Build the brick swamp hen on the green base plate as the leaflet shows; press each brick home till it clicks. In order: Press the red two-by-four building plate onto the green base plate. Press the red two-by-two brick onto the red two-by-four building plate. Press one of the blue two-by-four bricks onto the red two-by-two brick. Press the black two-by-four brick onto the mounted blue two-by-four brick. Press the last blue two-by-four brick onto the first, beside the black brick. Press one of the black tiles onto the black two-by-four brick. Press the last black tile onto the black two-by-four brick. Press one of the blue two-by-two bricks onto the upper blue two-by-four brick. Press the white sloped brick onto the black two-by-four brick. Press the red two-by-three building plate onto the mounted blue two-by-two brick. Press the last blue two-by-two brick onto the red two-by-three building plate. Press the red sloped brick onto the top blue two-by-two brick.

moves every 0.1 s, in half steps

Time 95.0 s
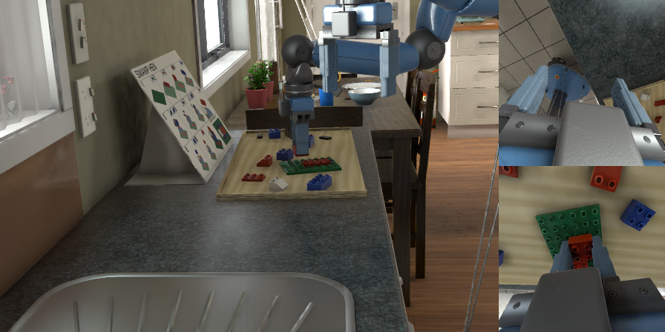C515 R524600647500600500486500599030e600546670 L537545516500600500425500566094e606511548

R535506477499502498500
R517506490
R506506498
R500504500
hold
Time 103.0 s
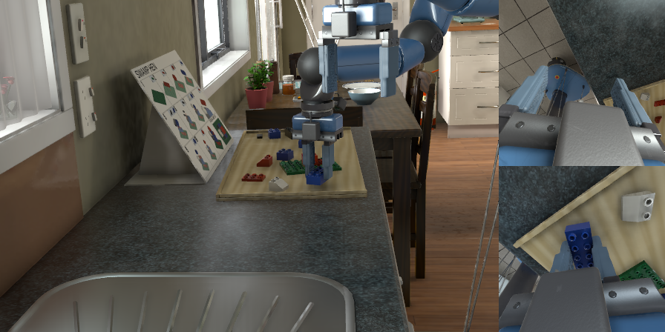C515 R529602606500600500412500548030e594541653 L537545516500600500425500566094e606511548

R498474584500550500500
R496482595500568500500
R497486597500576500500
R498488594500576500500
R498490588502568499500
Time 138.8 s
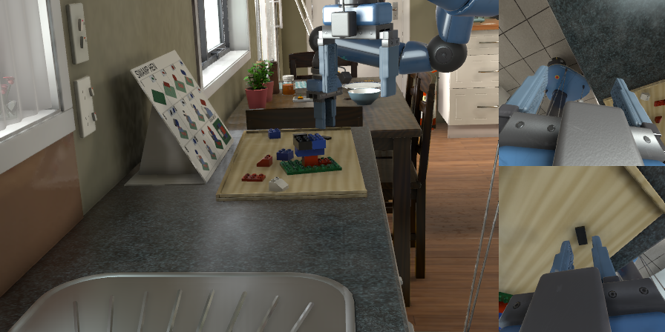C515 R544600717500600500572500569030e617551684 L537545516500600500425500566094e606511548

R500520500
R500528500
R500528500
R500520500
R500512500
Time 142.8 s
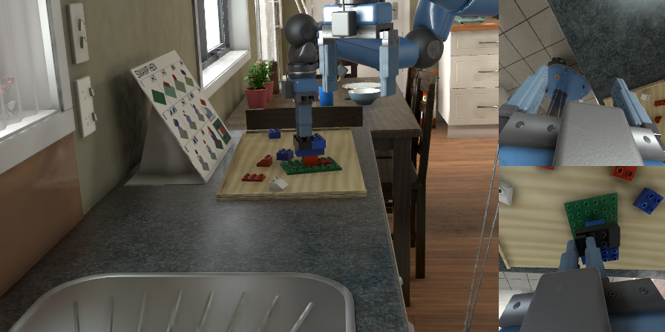C515 R524588638500600500486500599015e598545666 L537545516500600500425500566094e606511548

hold
hold
R501504502
R501508502
R501510502
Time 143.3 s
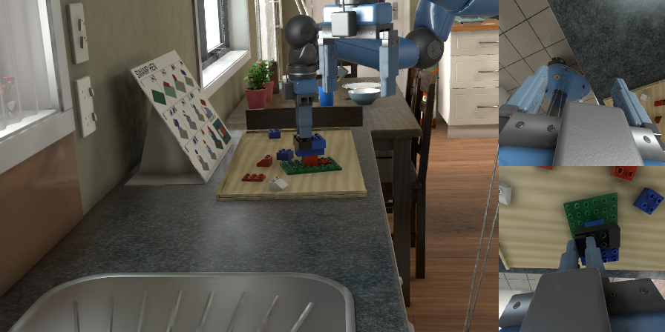C515 R524589639500600500486500599015e598546666 L537545516500600500425500566094e606511548

R500506500
R500506500
R500508500
R500510500
R501512502
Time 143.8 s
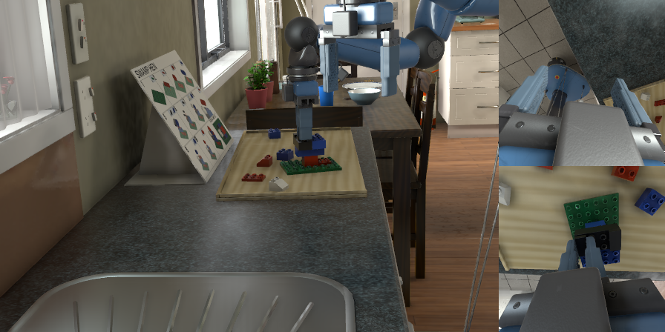C515 R524590638500600500486500599015e598545666 L538545516500600500425500566094e606511548

hold
hold
R500506503
R500504503
R501502504
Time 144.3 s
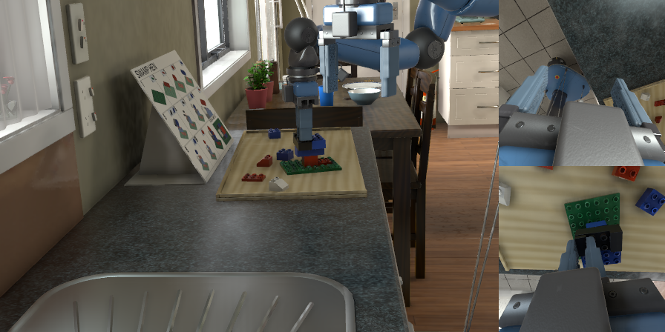C515 R524590638500600500486500599015e598546666 L538545516500600500425500566094e606512548

R500502503500500500500
hold
hold
R500496503
R501492504500502500500
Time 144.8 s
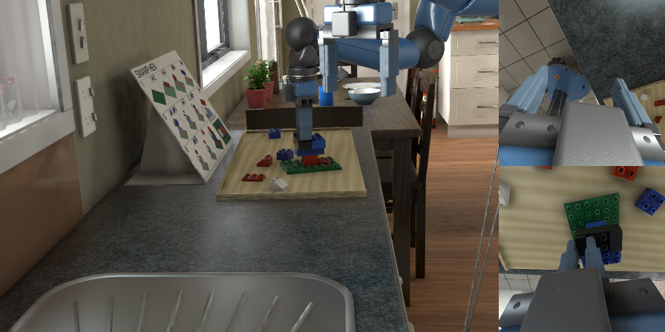C515 R524589639500600500486500599015e598546667 L537545516500600500425500566094e606512548

hold
R500498500
R500502500
R500504500
R500506500
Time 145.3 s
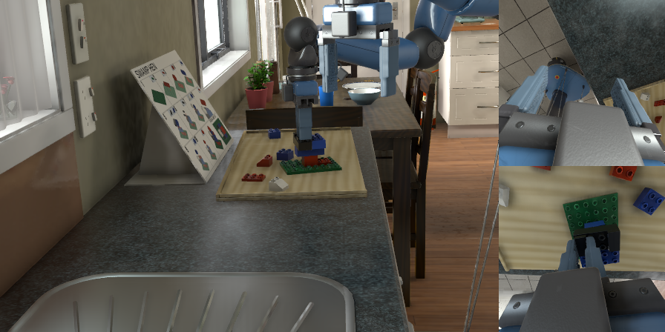C515 R524590639500600500487500599015e598546667 L537545516500600500425500566094e606511548

R500506500
R500508500
R500510500
R501510502
hold
R501506502
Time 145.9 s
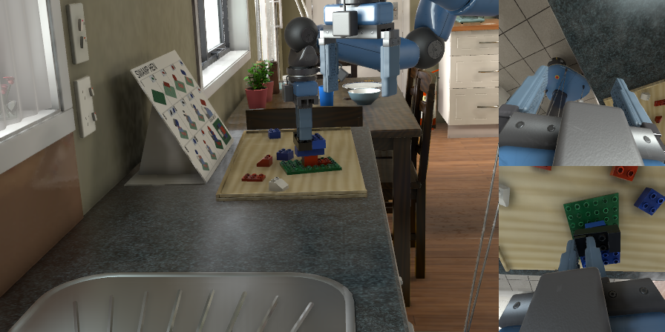C515 R524590639500600500487500599015e598546667 L538545516500600500425500566094e606511548

R501504502
R501502502
hold
hold
R501502502500500500510
R501502502500500500509
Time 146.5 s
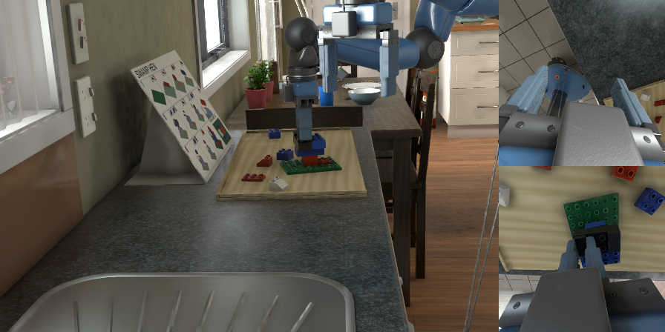C515 R524590639500600500487500599016e598546667 L537545516500600500425500566094e606511548

hold
hold
hold
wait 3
R500492500
R500484500
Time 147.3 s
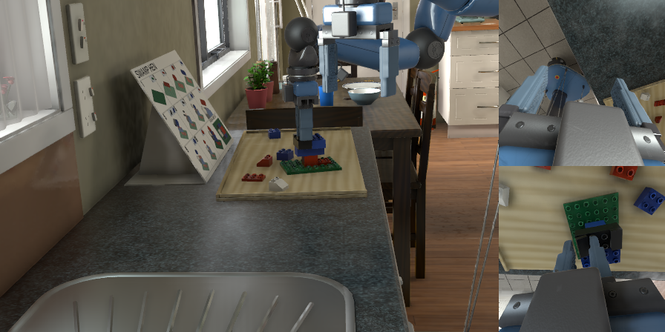C515 R524589639500600500487500599024e598546667 L537545516500600500425500566094e606512548

R500484490
R503490480
R503498480
R502506489
R499510496
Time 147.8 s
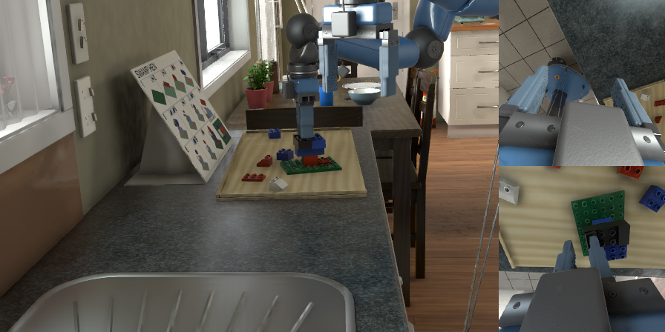C515 R525588635500600500487500599024e598545665 L537545516500600500425500566094e606511548

R499510498
R500512500
R501514502
hold
hold
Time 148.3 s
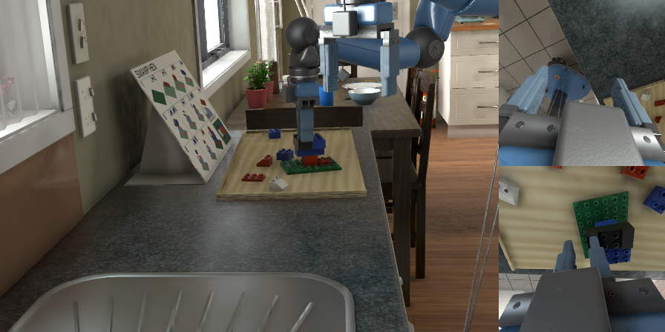C515 R525590635500600500487500599023e598545665 L538545516500600500425500566094e606511548

R501504504
R500500503
hold
hold
hold
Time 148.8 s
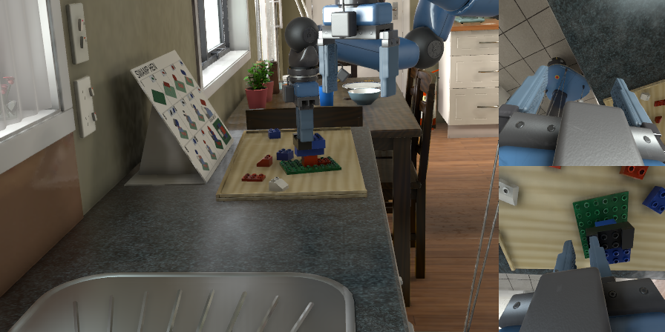C515 R524590635500600500487500599023e598545665 L537545516500600500425500566094e606512548

R501494514500500500522
R499486528500502500500
R495482554500508500500
R493482578500514500500
R492484593500516500500
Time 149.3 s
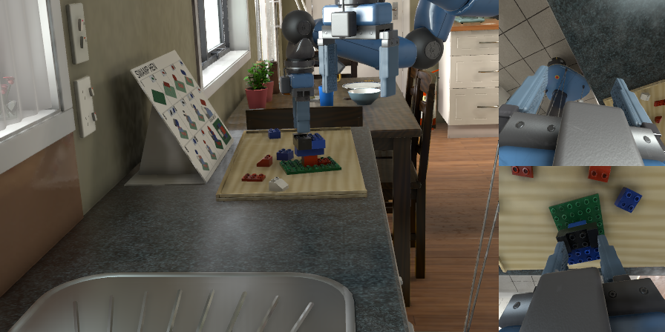C515 R523586649500600500494500600045e598546669 L537545516500600500425500566094e606511548

R493486595500516500500
R493490575500514500500
R496492548502508499500
R497496522
R499498506
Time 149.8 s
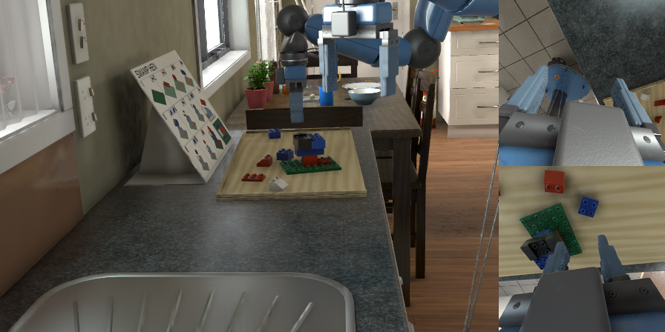C515 R522584663500600500503500600045e598546674 L537545516500600500425500566094e606511548

hold
hold
hold
B502506500
B507515500
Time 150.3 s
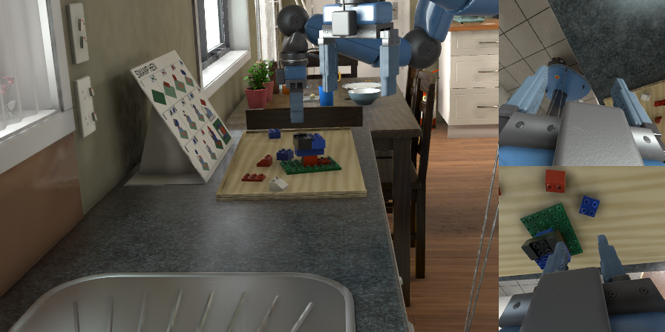C515 R522584662500600500502500600045e598546673 L538545515500600500425500566094e606511547

B512526500
B517535500
B521543500
B524550500
B525555501
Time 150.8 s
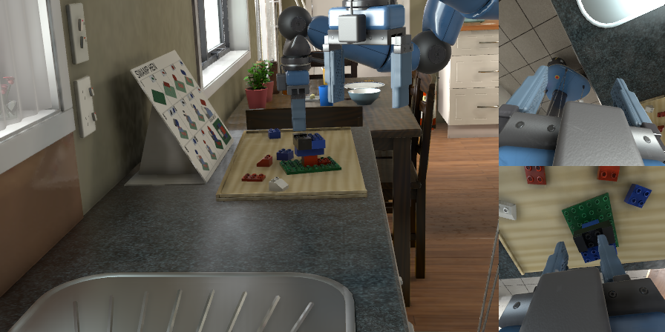C515 R521584637500600500502500600045e598546651 L537545489500600500425500566094e606512525

B527558500
B528558500
B527557500
B526555501
B524551500
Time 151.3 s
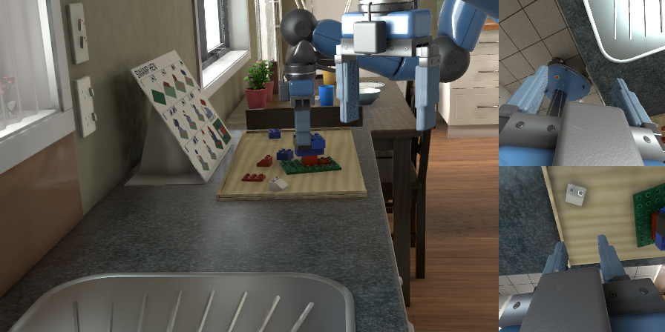C515 R521584601500600500502500600045e598546616 L537545454500600500425500566094e606511490

B521545500
R501500504 B517536500
B513527500
B508517500
B503508500
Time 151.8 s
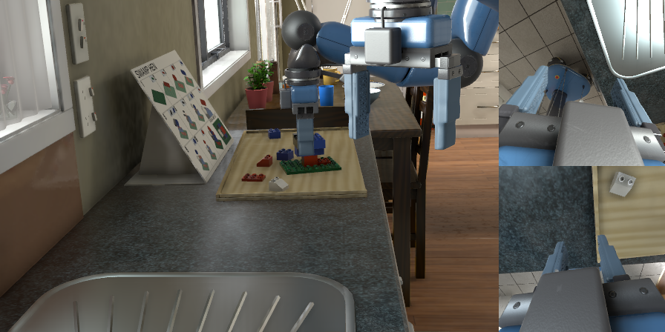C515 R521584583500600501502499600045e598546596 L537546436500600500425500566094e606511470

hold
hold
hold
hold
hold
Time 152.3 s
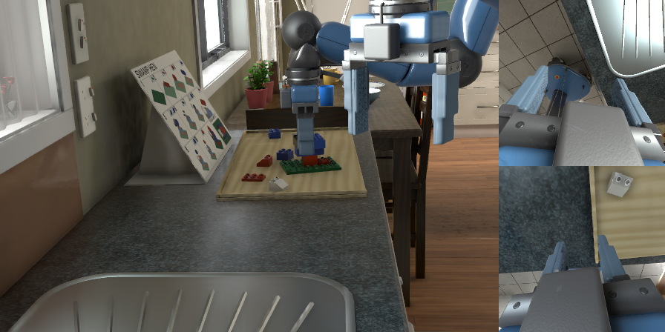C515 R521584585500600500502500600045e598546596 L537545438500600500425500566094e606511470

R498500511500502500500 B500500500
R496500535500504500500
R495502564500506500500
R493504588500510500500
R489504606500516500500
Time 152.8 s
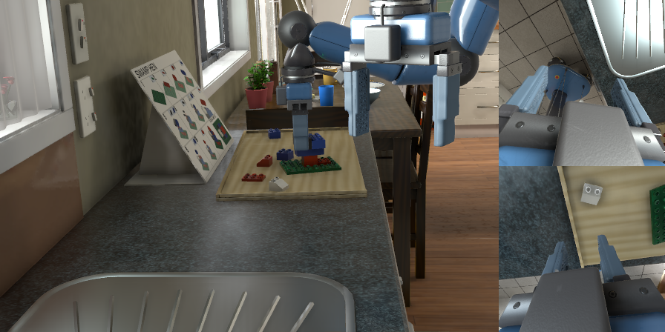C515 R520584597500600500507500600045e597546599 L537545437500600500425500566094e606512470

R488504614500520500500
R487506617500522500500
R486504618503522500500
R487504620503524500500
R488504621500524500500
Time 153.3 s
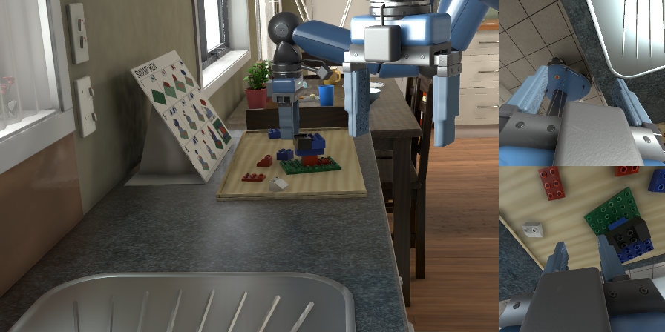C515 R516586629500600500528500596045e592543610 L537545437500600500425500566094e606512470

R488506618500522500500
R488506618503522500500
R487508620503520500500
R486514612501516502500
R490534584501510502500
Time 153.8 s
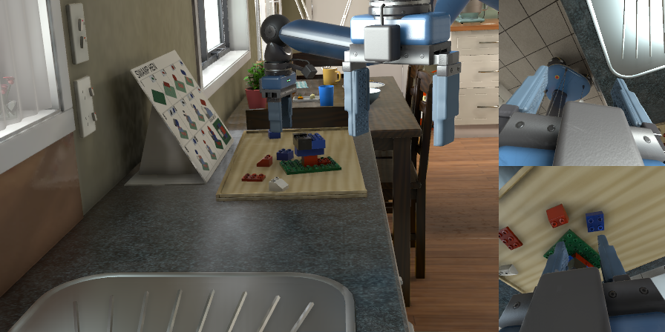C515 R512589662500600500546500589045e583536624 L537545437500600500425500566094e606512470

R494556552501506502500
R497556522
R499540506
R500520497
hold
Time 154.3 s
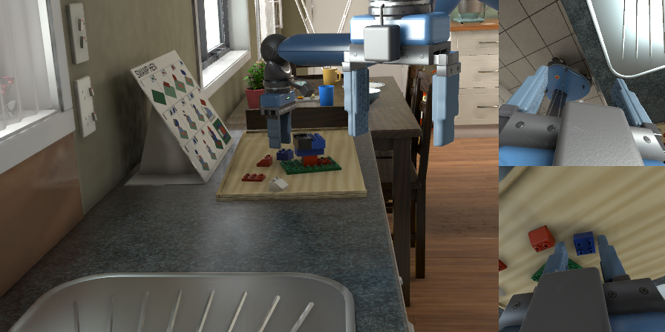C515 R511600669500600500548500588045e580532629 L537545437500600500425500566094e606512470

hold
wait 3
R500500500
hold
hold
R503506500
